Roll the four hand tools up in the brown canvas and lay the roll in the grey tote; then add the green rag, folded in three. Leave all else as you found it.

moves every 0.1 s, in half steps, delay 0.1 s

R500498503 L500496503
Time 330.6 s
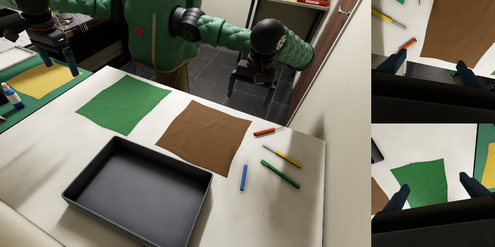C546 R405597400500600500410500543110e316561489 L560611385500600500410500543110e638610467

B500504500
B500514500
B500526500
R506496500 B500532500
B500531500
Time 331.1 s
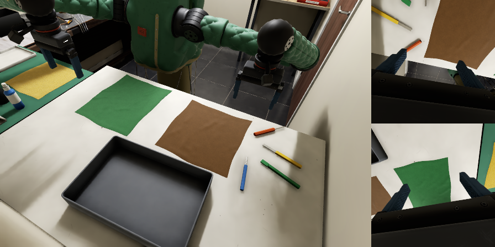C546 R411597397500600500410500543110e322561486 L567610382500600500410500543110e643610465

B500522500
L488488508 B500511500
hold
hold
hold
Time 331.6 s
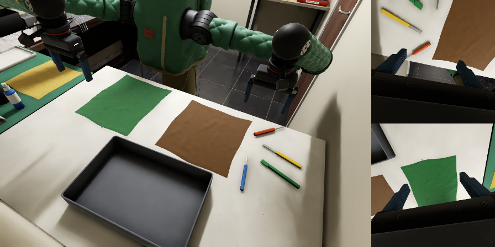C546 R417597394500600500410500543110e329561483 L573610379500600500410500543110e651609460

hold
R504498501 L494520473500498500460
L479534446500496500460
L468550422500494500460
L466558410497492500460
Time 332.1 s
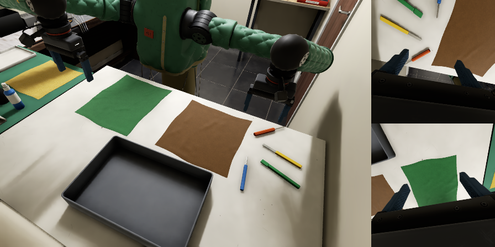C546 R418597394500600500410500543110e330561483 L571616370500600501409500542091e651606458

L465564404497490500460
R500496503 L467564405499490501472
L472558415499490501500e454434440
L473550425497492500500
L477540439
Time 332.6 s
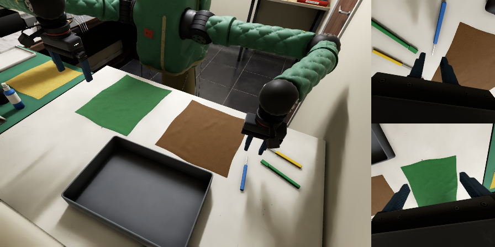C546 R418597394500600500410500543110e329561483 L563633346500600501406500534034e643588446

L482528454497498500500
L490514475499498501500
L495502490
hold
L499496504
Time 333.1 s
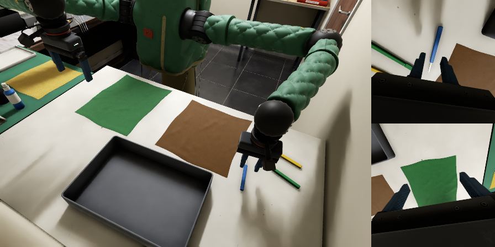C546 R418597394500600500410500543110e329561483 L560639337499600501405499532034e636582439

hold
hold
L499494504
L497492506
hold
hold
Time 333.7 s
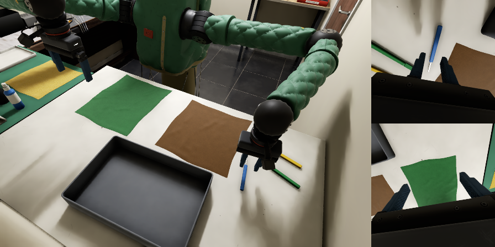C546 R418597394500600500410500543110e329561483 L560639338499600500405499532034e637582439

L500498503
L497516503
L496536502
L494544500
L496542502
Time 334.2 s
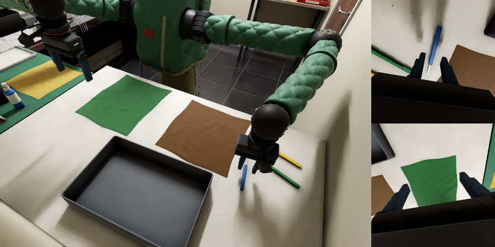C546 R418597394500600500410500543110e329561483 L559644338499600500405499532034e636582439

L497532503
L500524503
L500516503
L500510503499500499466
hold
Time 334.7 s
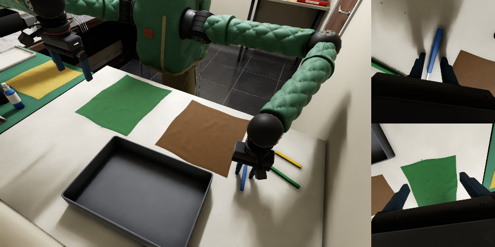C546 R418597394500600500410500543110e329561483 L559651338500600500405500532034e636583438

L500510500
hold
L501510499500500500500
hold
hold
hold
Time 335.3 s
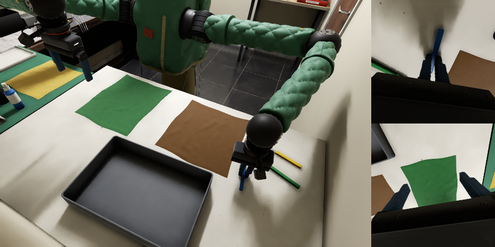C546 R418597394500600500410500543110e330561482 L558651338500600500405500532010e635582437

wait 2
L503508503
L503500503
L502472504
L496442510500494500500
L478424531500470500500e499488501
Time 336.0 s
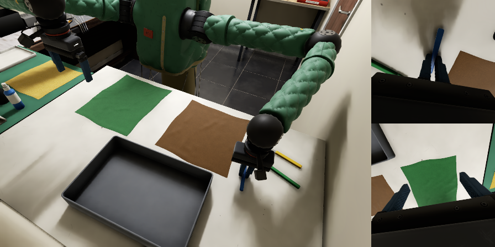C546 R418597394500600500410500543110e330561483 L559650337500600500405500532010e636582438

L460428556500442500500e502490504
L448456572500426500500e500498500
L444482576500424500500
L443498578501422501500
L442498579501420501500
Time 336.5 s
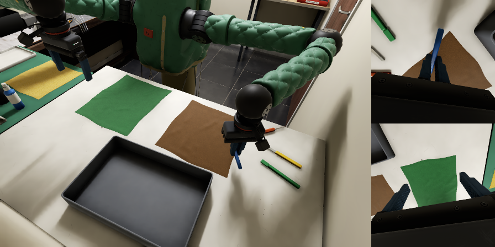C546 R418597394500600500410500543110e329560483 L549637351500600499401500483010e638582441

L440496581501418501500
L440496581501420501500
L440502581501426501500e487488488
L442510579500434500500e488490486
L452534565500456500500
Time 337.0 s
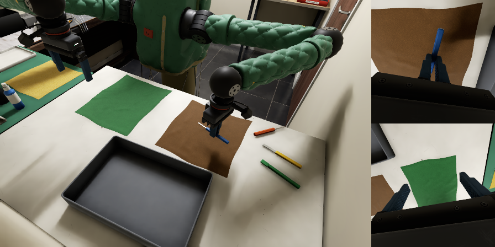C546 R418597394500600500410500543110e329561483 L533637371500600500437500423010e638581442

L470552543
L487556521
L496542507501500501510
L500522503500500500509
L501504501
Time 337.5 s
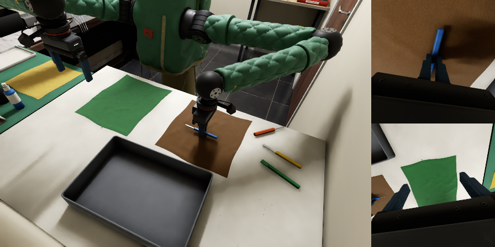C546 R418597394500600500410500543110e330560483 L526649381500600500453500412010e637582440

hold
hold
hold
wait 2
L500474503
L506448500500500500515
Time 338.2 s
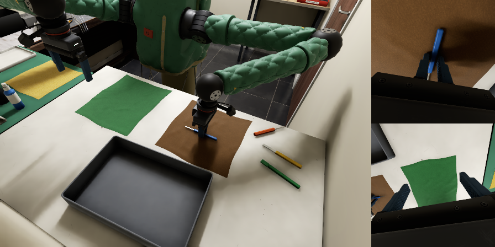C546 R418597394500600500410500543110e330560483 L526650380500600500453500412019e637582440

L529428491
L559428483500504500500e521528524
L591444471500508500500
L610468465500510500500
L617482460500512500500
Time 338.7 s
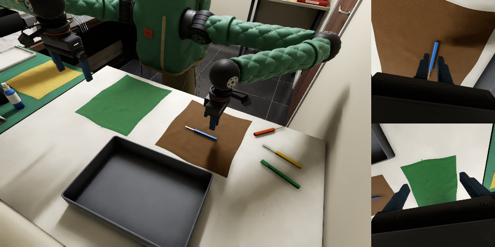C546 R418597394500600500410500543110e330561483 L538635377500600500450500413019e643588447

L617486460501512499500
R497498503 L620494460500512497500
L617502463499512499500
L617510463499512499500e514544529
L614514463500512497500
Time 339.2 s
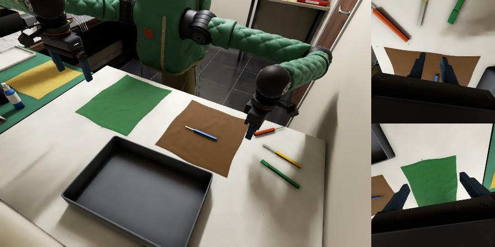C546 R418597394500600500410500543110e329561483 L569633366499600500441500419034e650608458

L600516467500510497500
L592514470499510499500
L575510476
L557506481
L533502490
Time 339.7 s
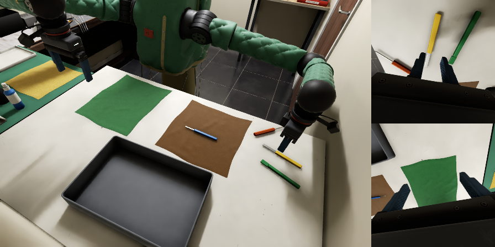C546 R418597394500600500410500543110e329561483 L595637357499600500434499425034e653617464

hold
hold
hold
L497524500
L494550497
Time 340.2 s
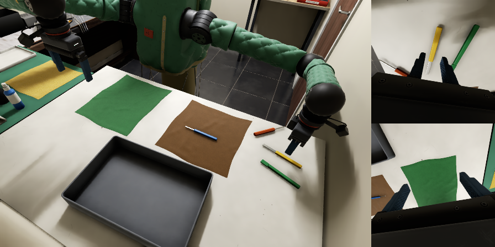C546 R418597394500600500410500543110e329561483 L599638355499600500434500425034e653618465

L496554499e500490497
L497542500499500499466
L497524503
L499508504500500500500
L500500503
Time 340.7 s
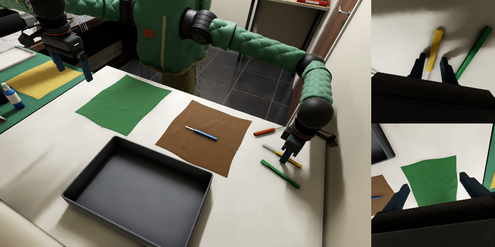C546 R418597394500600500410500543110e329561483 L598650355500600500434500425023e653620466

hold
hold
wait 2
L499496501
L497488503
L496466504
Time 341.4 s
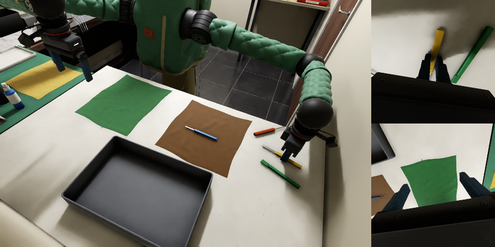C546 R418597394500600500410500543110e329561483 L598650355500600500434500424013e653619466

L489442506
L457434515500496500500
L422440524500494500500
L394462531500492500500
L383484534500490500500
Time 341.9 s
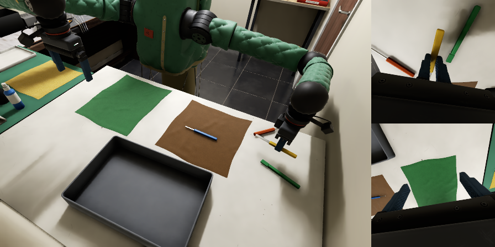C546 R418597394500600500410500543110e329561483 L587637358500600500437500423013e652615462

L379496536500488500500
L380498537501486501500
L376498539500486503500
L377498537500488503500e466420448
L377496537500488503500e457416443
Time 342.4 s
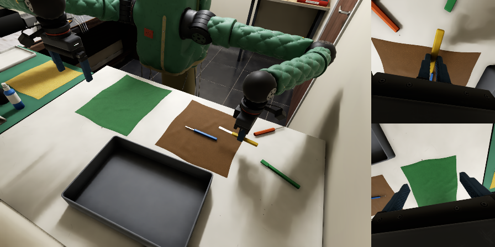C546 R418597394500600500410500543110e329561483 L555637367501600500446500416013e648599453

L376500536501488501500
L387504533500492500500
L400516531499496501500
L430534523
L461550513
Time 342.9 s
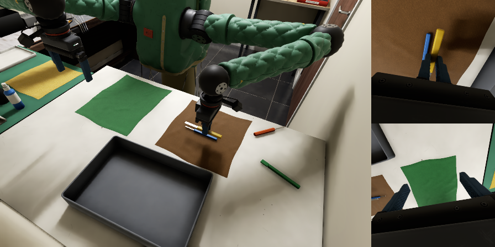C546 R418597394500600500410500543110e329560483 L526640375501600500452500412013e636578439

L483550507e482502478
L494538503500498500510
L500520503500500500509
L501502501
L501496501500500500500
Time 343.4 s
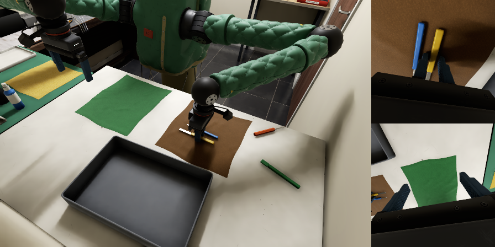C546 R418597394500600500410500543110e330561483 L523650375500600500453500412023e633577436

hold
hold
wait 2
L500470503
L506444505500498500512
L536428508500490500500
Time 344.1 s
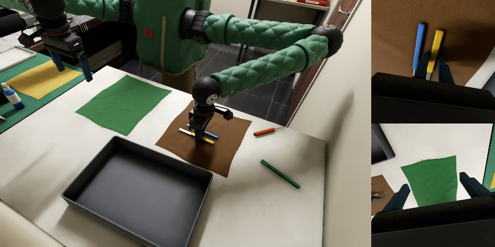C546 R418597394500600500410500543110e330561483 L523648375500600500453500412022e633577436

L573430515500478500500
L604448519500464500500
L621470521500454500500
L630484520500448500500
L631490522501446499500e541634572
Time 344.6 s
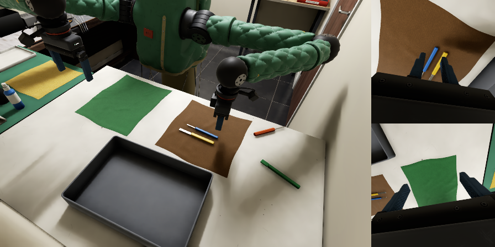C546 R418597394500600500410500543110e330561483 L544634379499600500475500403034e646594451

L626502522500448497500e529620572
L626514522500450497500
L617516519500454497500
L603518517501460499500
L584512514500472497500e508540545
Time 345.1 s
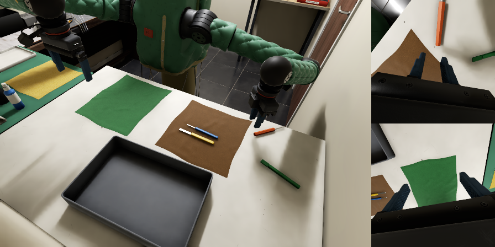C546 R418597394500600500410500543110e329561483 L576635383499600500520500402034e653629471

L564510512500486497500e510510536
L536504508e508496521
L513498504
hold
hold
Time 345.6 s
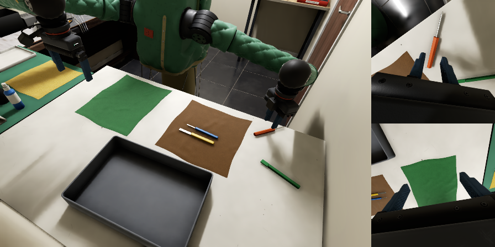C546 R418597394500600500410500543110e329561483 L590638386500600500533500406034e655636480

hold
hold
L502524504e509486514
L503550506e511486524
L503554506
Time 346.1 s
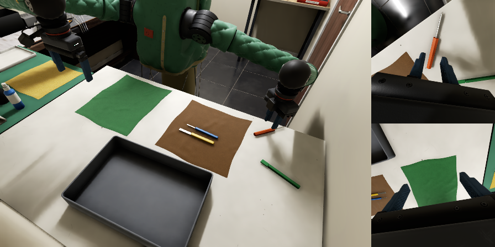C546 R418597394500600500410500543110e330561483 L591640386500600500533500406034e656635481

L500540503500500500466
L499524501
L499510501
hold
hold
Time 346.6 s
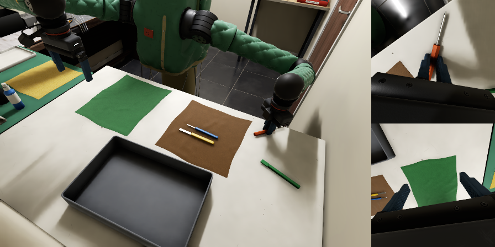C546 R418597394500600500410500543110e329561483 L591650386500600500533500406014e657636485

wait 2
L500498503
L499490501
L496466502
L487438499499502501500e501458472
L451432491500516500500e500432449
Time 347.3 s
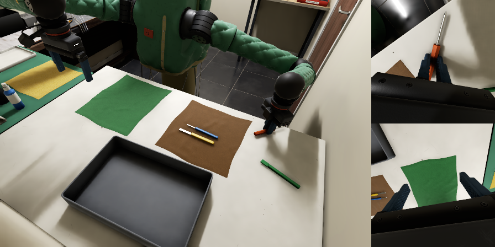C546 R418597394500600500410500543110e330561483 L591648386500600500533500406014e656636484

L413444480500530500500e492416425
L384466471500542500500e483404409
L377488470500548500500e475398408
L371496470500554500500e465390404
L370496468499556501500
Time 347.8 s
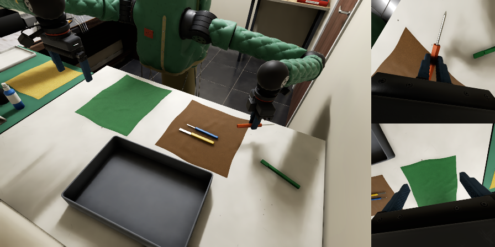C546 R418597394500600500410500543110e329561483 L569637380501600500505500400014e654615466

L370494468499556501500
L370496468500554503500
L377502470500544503500e424398405
L390512473499530501500e422418413
L417532482499516501500e436442434
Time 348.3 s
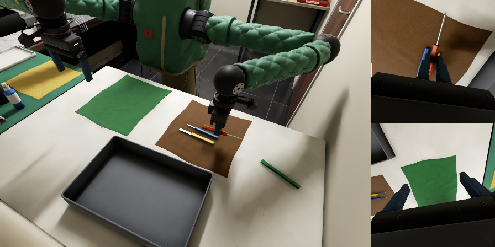C546 R418597394500600500410500543110e330561483 L535637371501600501459501409014e639586442

L450548490
L479550497
L494540500499500501510e482488484
L501522501499500501509
L501504501
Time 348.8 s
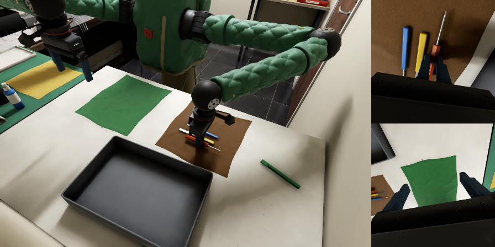C546 R418597394500600500410500543110e330561483 L523649368500600500453500412018e630578433

hold
hold
hold
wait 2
L501468501
L508442500500500500511
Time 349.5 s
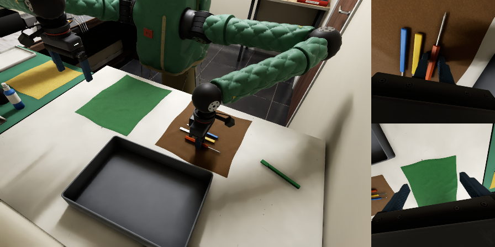C546 R418597394500600500410500543110e330561483 L523650368500600500453500412023e631578433

L539428484500504500500
L575432468501508499500
L604450456500512500500e531532531
L616470452499516499500e534542534
L625484448499518499500e528546528
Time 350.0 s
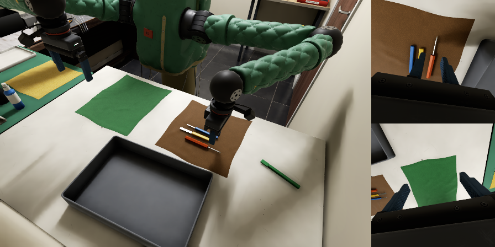C546 R418597394500600500410500543110e330561483 L537635361499600500448500414034e637581440

L622490448499520499500
L623502447500520497500
L622510448500518497500
L609516453499516499500
L597516461499514499500
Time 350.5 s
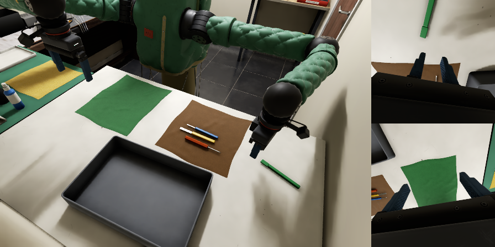C546 R418597394500600500410500543110e329561483 L570634347500600500434500425034e645593449

L580512468499510499500
L561508474
L533502487
hold
hold
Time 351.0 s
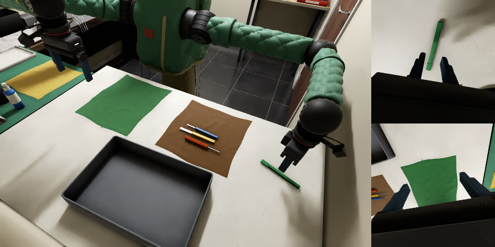C546 R418597394500600500410500543110e329561483 L589638339500600500429500430034e647597451

hold
L497524500
L496550502
L497554503
L497542503500500500466
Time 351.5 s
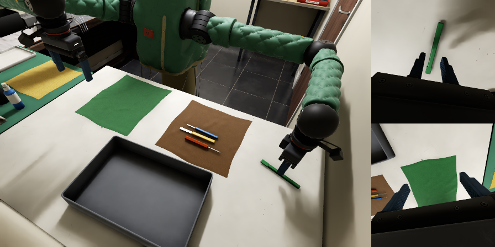C546 R418597394500600500410500543110e329561483 L589644338500600500429500429034e647597451

L499522501500500500500
L500508503
L500500503
hold
hold
